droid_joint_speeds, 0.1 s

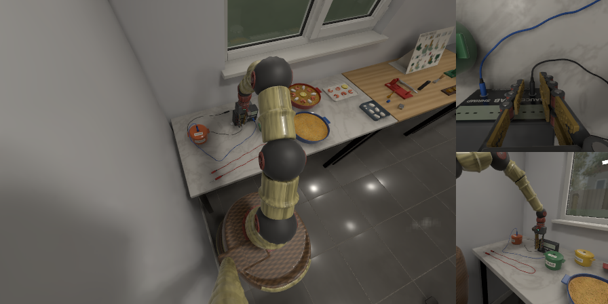R joints 18 35 21 80 0 43 -17, 662 -203 59, 1 0 -100, 2 100 0, 30. Torso joints 272. Camera 43 162 887, 46 -20 -87, -39 -92 0

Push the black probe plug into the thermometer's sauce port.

[0.09, -0.38, 0.01, 0.21, 0.40, -0.16, -0.07, 0.77, 0.000]
